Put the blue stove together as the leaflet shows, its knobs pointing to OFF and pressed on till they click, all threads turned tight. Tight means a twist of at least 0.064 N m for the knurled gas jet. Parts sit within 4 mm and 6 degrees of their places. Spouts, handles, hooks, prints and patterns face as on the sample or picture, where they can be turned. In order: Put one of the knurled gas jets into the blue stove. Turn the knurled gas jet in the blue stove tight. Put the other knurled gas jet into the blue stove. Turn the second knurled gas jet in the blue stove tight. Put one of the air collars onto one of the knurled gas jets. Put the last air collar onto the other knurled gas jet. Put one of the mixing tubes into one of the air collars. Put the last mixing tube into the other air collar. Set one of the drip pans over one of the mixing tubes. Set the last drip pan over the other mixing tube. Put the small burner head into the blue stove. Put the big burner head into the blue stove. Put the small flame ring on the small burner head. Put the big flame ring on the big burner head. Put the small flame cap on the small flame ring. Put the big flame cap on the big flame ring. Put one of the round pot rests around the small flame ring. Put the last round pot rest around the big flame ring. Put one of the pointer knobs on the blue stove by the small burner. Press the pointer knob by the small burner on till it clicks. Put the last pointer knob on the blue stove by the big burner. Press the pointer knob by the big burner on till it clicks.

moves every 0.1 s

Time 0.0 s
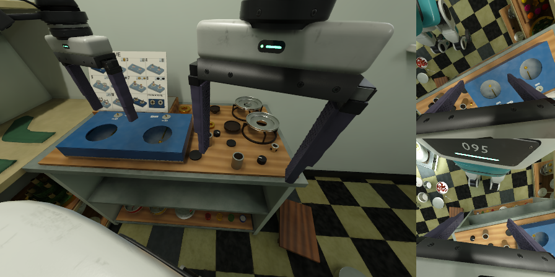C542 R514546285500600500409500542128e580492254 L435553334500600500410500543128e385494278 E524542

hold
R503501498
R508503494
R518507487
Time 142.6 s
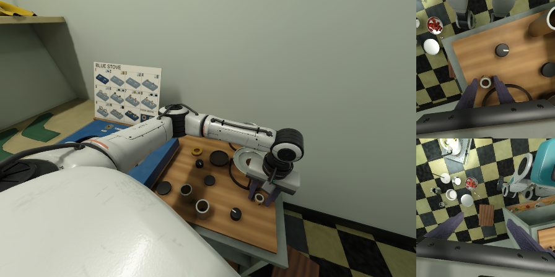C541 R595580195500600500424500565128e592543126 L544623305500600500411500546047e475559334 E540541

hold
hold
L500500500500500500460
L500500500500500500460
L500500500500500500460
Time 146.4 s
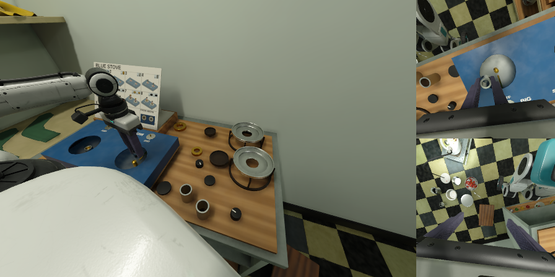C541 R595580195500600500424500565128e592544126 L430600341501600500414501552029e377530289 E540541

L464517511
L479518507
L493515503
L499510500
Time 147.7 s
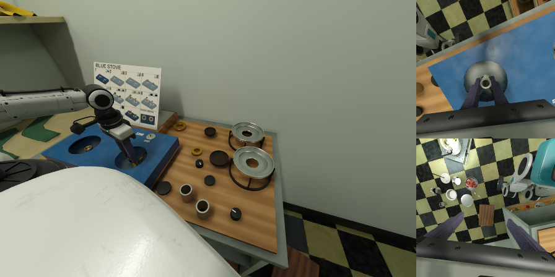C541 R595580195500600500424500565128e592543126 L422612344500600500416500555029e376529286 E540541

L500515500
L500515500
L500512500
L500507500
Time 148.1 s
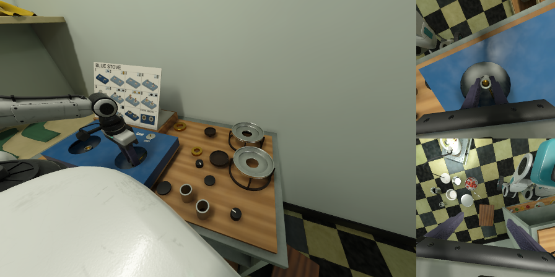C541 R595580195500600500424500565128e592543126 L422618344500600500416500554029e377529287 E540541

hold
hold
L500501500500500500510
hold
hold
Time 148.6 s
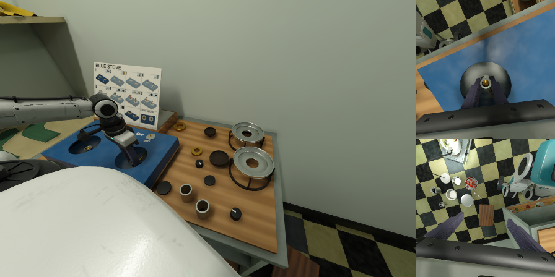C541 R595580195500600500424500565128e592544126 L422618344500600500416500554038e377529288 E540541

hold
L500499500
L501493500
L501485499e498502495
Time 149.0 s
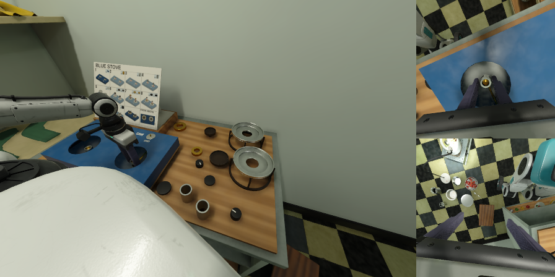C541 R595580195500600500424500565128e592544126 L422616343500600500416500554039e377529287 E540541

L502473499e498503494
L505464498
L520468491498500501500
L536477484497500501500
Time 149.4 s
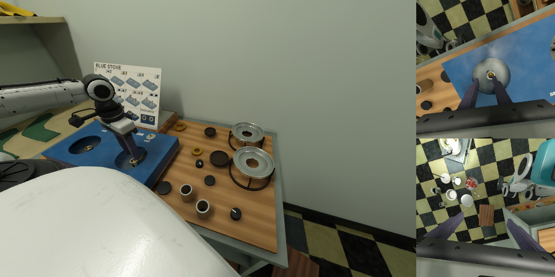C541 R595580195500600500424500565128e592544126 L428603341499600499416500554039e376529287 E540541

L545487481497500502500
L547495480497500502520
L548499479497500501500
L548501478496500501500
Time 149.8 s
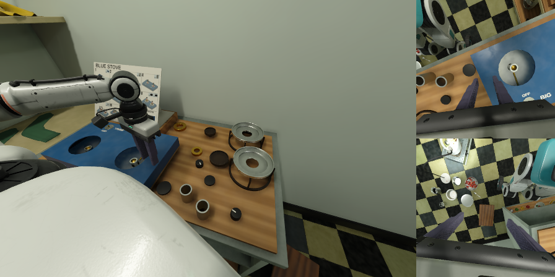C541 R595580195500600500424500565128e592544126 L449600331496600495416499554054e382532301 E540541

L547501477496500502500
L547501476497500501500
L546501473497500501500
L543502471497500501500
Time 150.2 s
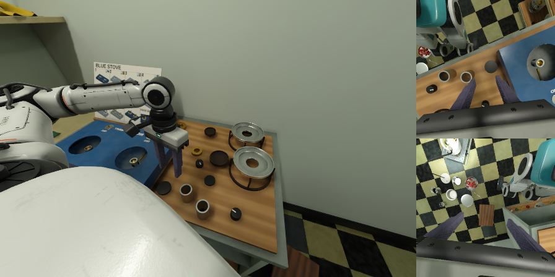C541 R595580195500600500424500565128e592544126 L470601320493599490416499555059e397540321 E540541

L537505471497500501500e539513531
L529508472
L518510482499500500500
L507512492
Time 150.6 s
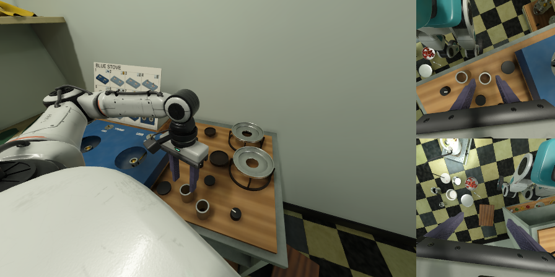C541 R595581195500600500424500565128e592544126 L480604310491599489416499555059e412545331 E540541

L502510498
L501506500
L500503500
hold
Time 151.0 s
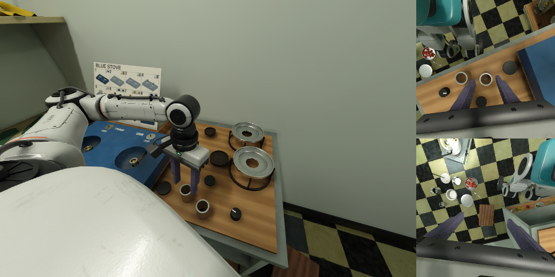C541 R595580195500600500424500565128e592543126 L480607309492599488416500555059e412546331 E540541

hold
hold
L500504501
L500510501
L500517501
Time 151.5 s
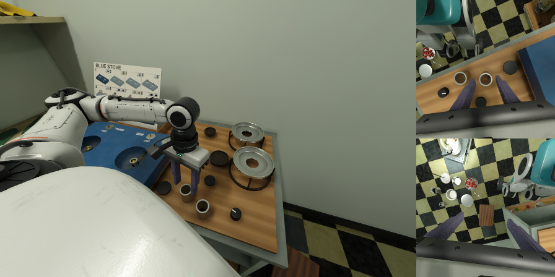C541 R595580195500600500424500565128e592544126 L481609310492599488416500555059e412547331 E540541

L500521500
L500518500
L500512500
L500506500
